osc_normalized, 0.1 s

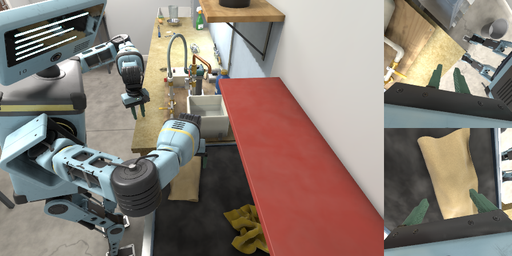R 444 -306 59, 1 -1 -100, -89 46 -2, 100. L 327 25 100, -1 -1 -100, -99 -12 1, 28. Base. Camera 223 -810 746, 30 68 -67, 91 -41 0

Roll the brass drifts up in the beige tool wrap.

[0.000, 0.000, 0.000, 0.000, 0.000, 0.000, -0.81, 0.000, 0.000, 0.000, 0.000, 0.000, 0.000, 0.49, 0.000, 0.000, 0.000]
